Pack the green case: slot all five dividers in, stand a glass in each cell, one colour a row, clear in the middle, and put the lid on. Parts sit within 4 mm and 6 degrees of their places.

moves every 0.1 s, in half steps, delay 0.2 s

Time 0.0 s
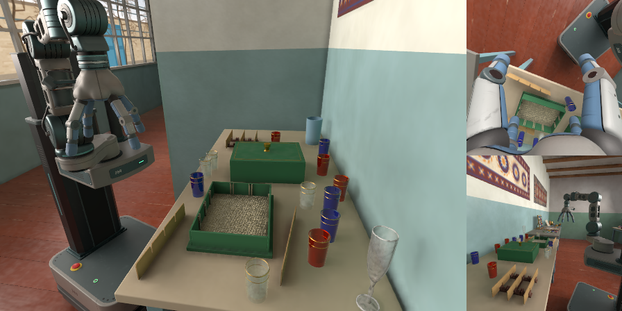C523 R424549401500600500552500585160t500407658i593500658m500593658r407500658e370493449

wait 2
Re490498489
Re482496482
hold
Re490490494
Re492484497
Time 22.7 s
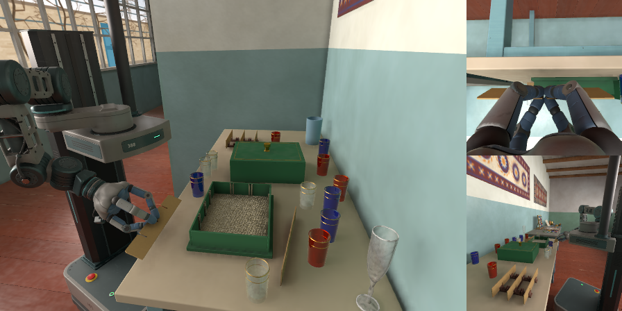C523 R442607396587547484546438563005t500489657i512500655m500512656r487500656e371515396

R506478499
R518454500501500502500
R542438502502498508500
R564438504503498514500
R569448506503500519500i492501496m499489495r511501494
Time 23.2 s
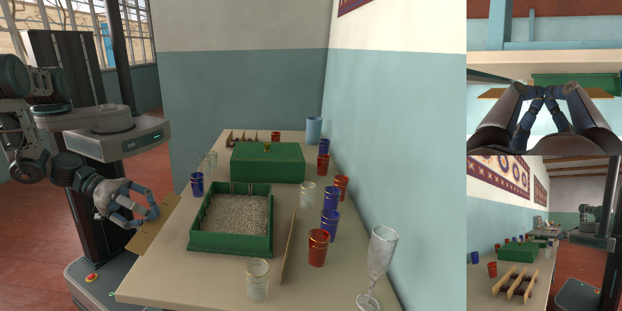C523 R444602396587547484546437563005t500489657i512500655m500513656r487500656e373510396

R563462507503500523500i492501496m499489495r511501494
R556474506503498526500t500507496i490501495m499487493r513501493e576402561
R550480505503498528500t500509495i488501493m499486491r515501491e553418574
R543482504503500526500i487501493m499485491r516501491e541434569
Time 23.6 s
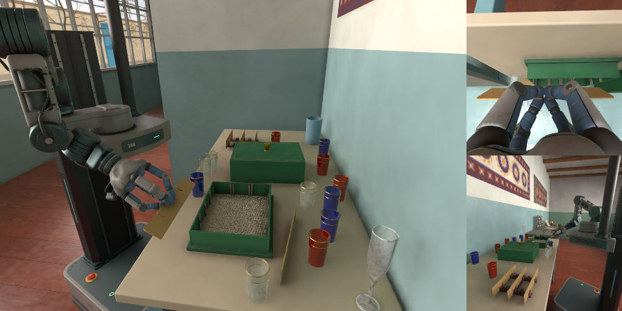C523 R456592397580558486553442562005t500489657i512500655m500512656r487500656e391488401

R540486503503502528500i488501493m499485491r515501491e536450558
R540488503503500528500i488501493m499485491r515501491e528462548
R539488504505500527500
R537490505505500527500t500507496i491501495m499488493r513501492
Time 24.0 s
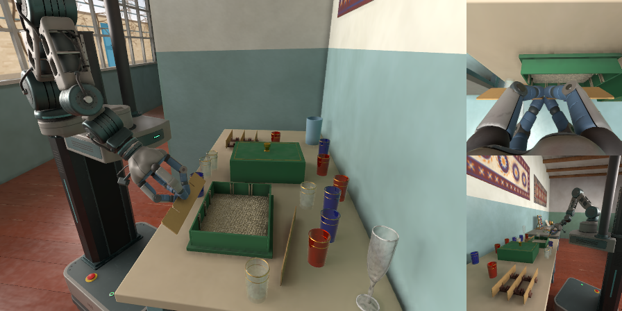C523 R466589399568572488562451561004t500489656i512500655m500512656r488500656e400474414

R537492505503500526500t500506497i492501496m499490494r511501494
R538492507503500526500t500507497i491501495m499488493r513501493
R536494508504500525500t500506497i492501496m499489494r511501494
R537494505504500525500i493501497m499490495
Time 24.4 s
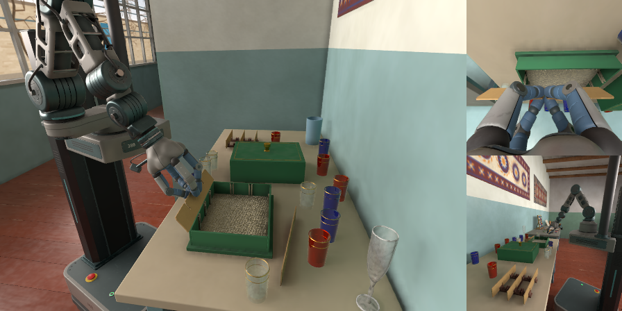C523 R473587400553584491570462560005t500489656i512500655m500512656r488500656e406469420

R537494505504500525500t500505497i493501497m499490495r510501494
R538496507504500525500i493501496m499490494r511501494
R537496510505498527500i493501496m499490494r511501494
R539498509503498528500i493501496m499490494r511501494
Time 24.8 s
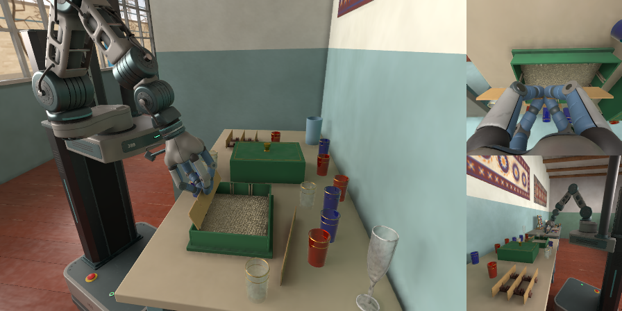C523 R480586401537593494576473559005t500488656i512500656m500512656r488500656e414469422

R540498511503500526500i493501497m499490495r511501494
R542498511504500525500i493501497m499490495r511501494
R542498511506500524500i493501497m499490495r511501494
R547502511504500525500i493501496m499490494r511501494
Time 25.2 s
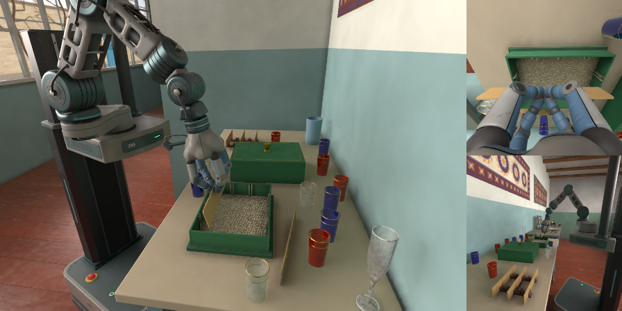C523 R488585403519598497580486559005t500488656i512500655m500512656r488500656e426471422

R553506515503500523500t500505498i493501496m498490494r511501494
R563512521504498520500i493501496m498490494r511501494
R564520522503498519500i493501497m498490495r511501494
R550526517502500512500i493501497m498490495r511501494
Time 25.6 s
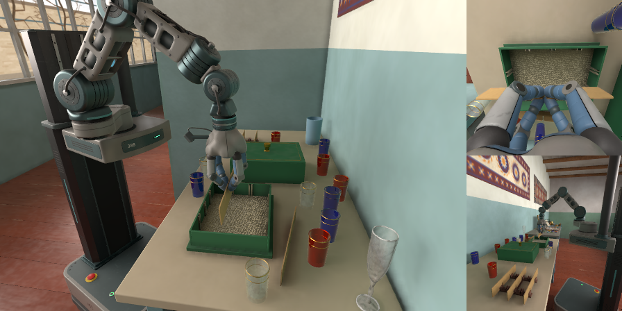C523 R497585406501600501581499558005t500488656i512500655m500512656r488500656e441477422

R531528511i493501497m498490495r511501494
R514518504t500506497i492501496m498489494r512501493
Ri493501496m498489494r511501493
Rt500505498i493501496m498489494r511501494
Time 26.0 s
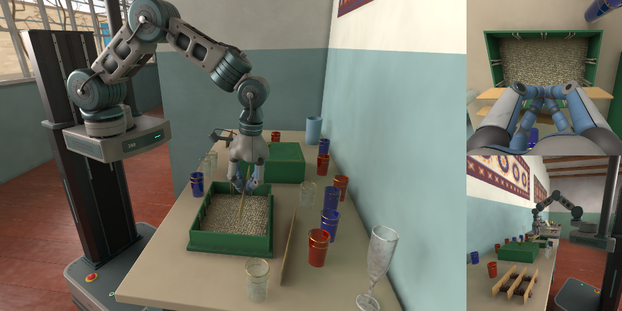C523 R507590410491600503581505559005t500488656i512500656m500512656r488500656e455485424

Ri493501497m498489494r511501494
Ri493501497m498489494r511501494
R500500500i493501497m498489494r511501494
Ri493501496m498489494r511501493
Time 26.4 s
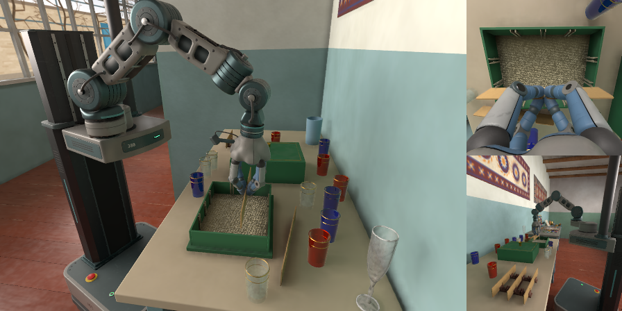C523 R508591410492600503581505559005t500488657i512500656m500512656r488500656e456486424

Ri493501496m498489494r511501493
Ri493501497m498489494r511501494
R500506500i493501497m498489494r511501494
R499516498501500497500i493501497m498489494r511501494
R499520498503500496500i493501496m498489494r511501494
R499516498i493501496m498489494r511501494
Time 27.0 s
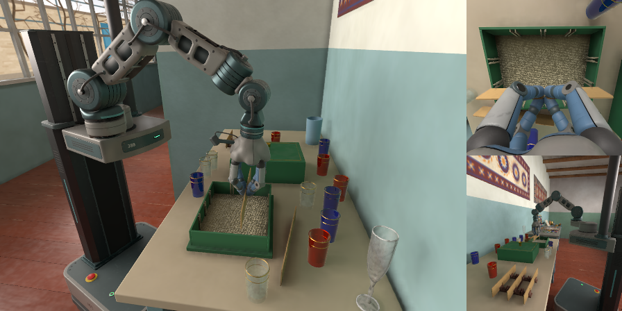C523 R508592410492600503581505559005t500488657i512500656m500512656r488500656e456486424

R499512498i493501497m498489494r511501494
R501508497i493501497m498489494r511501494
R498506496i493501497m498489494r512501494
R499506498i493501497m498489494r512501494
